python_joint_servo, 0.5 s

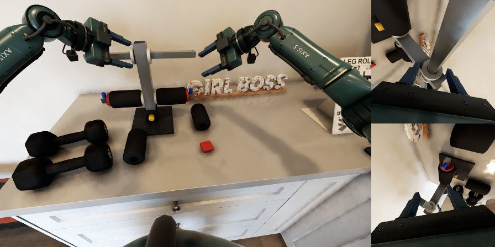R joints 85 39 -62 73 -79 63 102, 645 -140 262, 45 68 -58, -77 -3 -64, 66. L joints 87 36 -63 72 -83 55 101, 669 117 295, 56 -68 -48, 65 0 76, 66. Torso joints 420. Base. Head -7 40. Camera 114 -10 444, 76 -9 -64, -12 -99 0
right.servo_j([1.487, 0.676, -1.080, 1.282, -1.376, 1.092, 1.785])
right.gripper.move(0.066)
left.servo_j([1.521, 0.624, -1.092, 1.263, -1.442, 0.953, 1.761])
left.gripper.move(0.066)
torso.move(0.420)
base.move(0.000, 0.000, 0.000)
head.move(-0.120, 0.699)

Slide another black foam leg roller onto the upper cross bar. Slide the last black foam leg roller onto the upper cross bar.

right.servo_j([1.510, 0.691, -1.195, 1.335, -1.515, 1.251, 1.394])
right.gripper.move(0.082)
left.servo_j([1.543, 0.755, -1.108, 1.467, -1.414, 1.144, 1.628])
left.gripper.move(0.084)
